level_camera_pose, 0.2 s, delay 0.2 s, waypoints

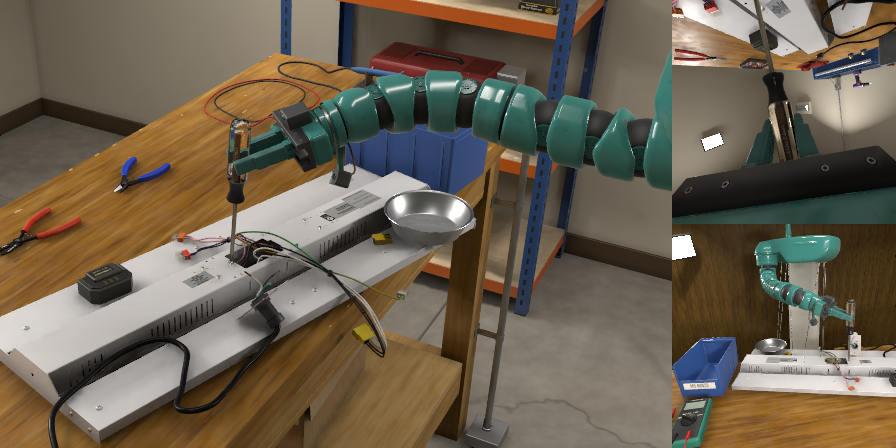R -116 586 1217, -90 26 -34, 36 5 -93, 25. Camera 808, 2 49 87, 100 -3 0
R471646554410526466536505407025

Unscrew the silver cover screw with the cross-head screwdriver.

R470645555409530472530503405000
